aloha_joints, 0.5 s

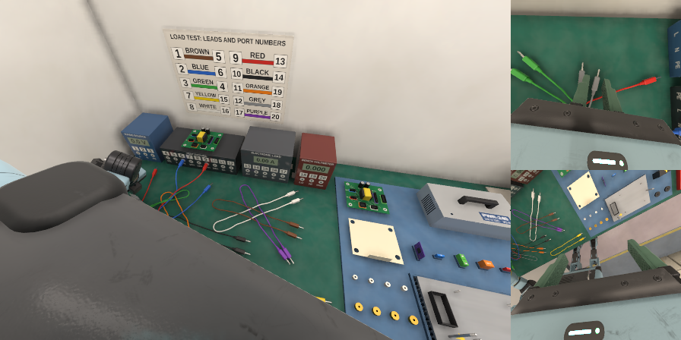R joints 130 43 -75 104 -61 115 -110, 377 -210 494, 0 0 -100, 0 -100 0, 110. L joints 2 31 29 108 4 -99 68, 282 632 54, 0 51 -86, 100 0 0, 24. Torso joints 492. Base. Head 28 47. Camera 118 37 616, 60 31 -73, 46 -89 0
[0.040, 0.537, 0.503, 1.885, 0.074, -1.725, 1.189, 0.22, 2.266, 0.745, -1.314, 1.807, -1.070, 2.013, -1.921, 1.00, 0.492, 0.000, 0.000, 0.000, 0.480, 0.822]

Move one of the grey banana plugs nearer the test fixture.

[0.029, 0.530, 0.489, 1.870, 0.076, -1.680, 1.175, 0.19, 2.265, 0.745, -1.314, 1.807, -1.070, 2.013, -1.922, 1.00, 0.492, 0.000, 0.000, 0.000, 0.480, 0.822]
